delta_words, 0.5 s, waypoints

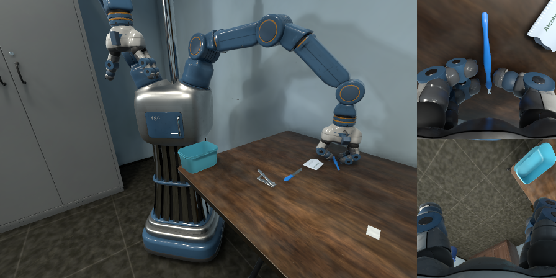R -226 19 595, 0 100 0, 98 0 -22, 115, tips 0 -72 116, 15 70 117, -15 70 117. L 416 320 588, 0 100 0, -93 0 36, 16, tips 0 20 107, 15 -19 109, -15 -19 109. Camera 1063, -2 37 93, 100 5 0

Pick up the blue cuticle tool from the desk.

R right 1 L down 2 ccw 1 close 16t500492500i500511502m500511502
